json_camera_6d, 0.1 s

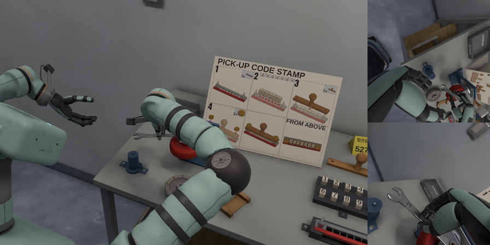R -73 34 1106, 1 78 63, 3 -63 78, 9, tips 13 27 105, 18 49 106, 3 49 105. L -271 -38 1064, 100 2 1, 3 -80 -60, 51, tips 13 -7 105, 18 -72 105, 4 -70 105. Base. Camera 1682, 3 -80 -60
{"right": {"position": [-0.073, 0.034, 1.106], "rotation": [-1.000, -0.015, 0.027, 0.030, -0.630, 0.776], "gripper": 0.009, "thumb": [0.013, 0.027, 0.105], "index": [0.018, 0.049, 0.106], "middle": [0.003, 0.049, 0.105]}, "left": {"position": [-0.271, -0.038, 1.064], "rotation": [0.005, -0.600, 0.800, 0.027, -0.799, -0.600], "gripper": 0.051, "thumb": [0.013, -0.007, 0.105], "index": [0.018, -0.072, 0.105], "middle": [0.004, -0.070, 0.105]}, "base": [0.000, 0.000, 0.000]}

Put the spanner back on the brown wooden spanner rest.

{"right": {"position": [-0.073, 0.034, 1.106], "rotation": [-1.000, -0.015, 0.027, 0.030, -0.630, 0.776], "gripper": 0.000, "thumb": [0.014, 0.038, 0.101], "index": [0.017, 0.043, 0.104], "middle": [0.003, 0.046, 0.104]}, "left": {"position": [-0.271, -0.038, 1.064], "rotation": [0.005, -0.600, 0.800, 0.027, -0.799, -0.600], "gripper": 0.081, "thumb": [0.011, 0.024, 0.095], "index": [0.018, -0.104, 0.094], "middle": [0.004, -0.100, 0.097]}, "base": [0.000, 0.000, 0.000]}
